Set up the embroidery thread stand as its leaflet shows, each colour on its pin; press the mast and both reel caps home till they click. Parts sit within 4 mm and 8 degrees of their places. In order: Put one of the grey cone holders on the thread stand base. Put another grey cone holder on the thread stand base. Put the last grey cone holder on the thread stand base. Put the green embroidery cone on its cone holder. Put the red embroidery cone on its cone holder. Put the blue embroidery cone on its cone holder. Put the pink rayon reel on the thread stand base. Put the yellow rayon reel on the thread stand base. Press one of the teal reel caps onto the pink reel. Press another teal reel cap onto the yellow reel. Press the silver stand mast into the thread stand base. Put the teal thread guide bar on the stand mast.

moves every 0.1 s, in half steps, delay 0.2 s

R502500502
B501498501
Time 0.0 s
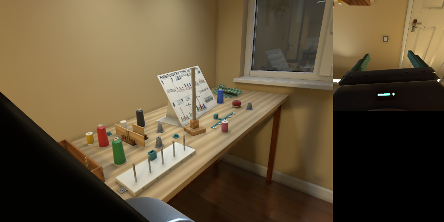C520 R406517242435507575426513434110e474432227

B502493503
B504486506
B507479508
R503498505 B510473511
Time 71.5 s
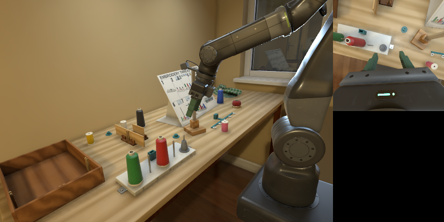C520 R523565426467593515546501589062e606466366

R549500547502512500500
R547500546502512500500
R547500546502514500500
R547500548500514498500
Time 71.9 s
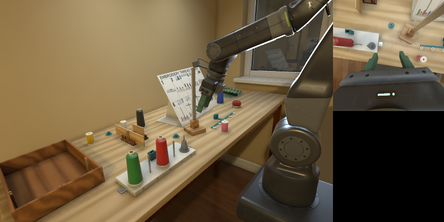C520 R534565435469593518553501585062e605466362

R546500550500514498500
R544502552500514500500
R544500554502514500500
R545500558502514498500
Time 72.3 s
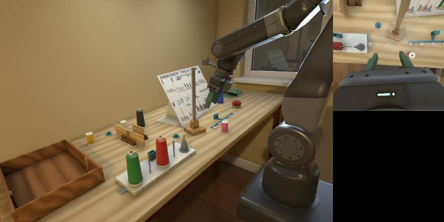C520 R544564446471593521562501579062e599466362

R548500565502516498500
R549500571500516500500
R550500579500518500500
R551500585502520498500
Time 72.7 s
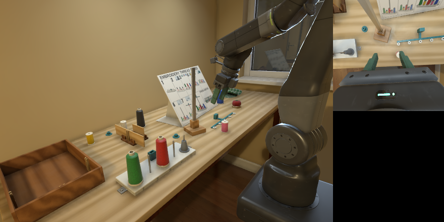C520 R554564459473593525570501571062e592465368

R552500594502522498500
R551498600502524500500
R546498603502524500500
R540498604502522498500
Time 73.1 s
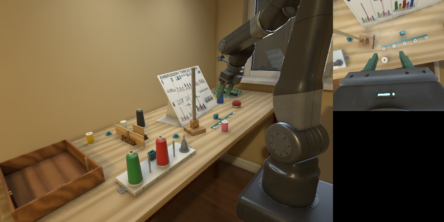C520 R565564479477593529580501560062e586465383

R535500605502522498500
R531500606502522500500
R525498607502522500500
R521498607502520498500
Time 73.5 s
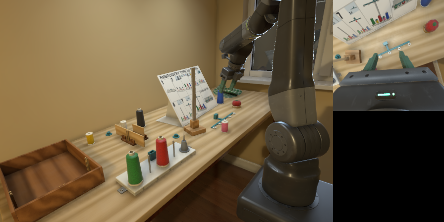C520 R574564502482593533589501546062e584468402

R517498606502520498500
R515498604502520500500
R514498600502518500500
R513498593502516500500
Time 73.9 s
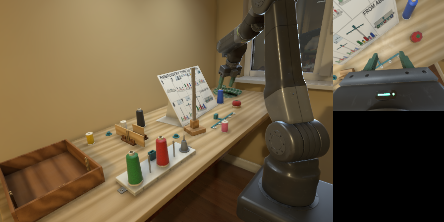C520 R579564528488593536595501530062e582475421

R512498587502514500500
R513496583502514500500
R511498579502512500500
R512502577502510500500
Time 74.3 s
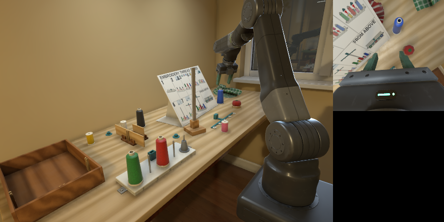C520 R582564546492593537598501520062e581484437

R510504573502510498500
R509508568502510498500
R508514562502508500500
R509522556502508500500
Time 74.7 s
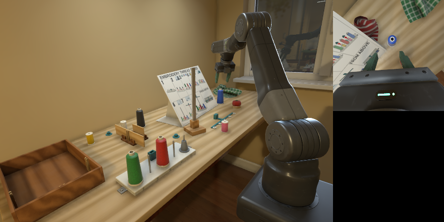C520 R584566565496592538599500511062e580496451

R508528540502506500500
R503532519502504500500
R501524504
R500514500
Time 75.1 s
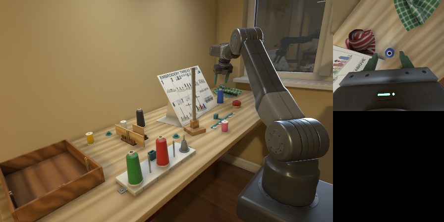C520 R586571574497592538600501507062e580505459

R500508498
hold
R501498496
hold
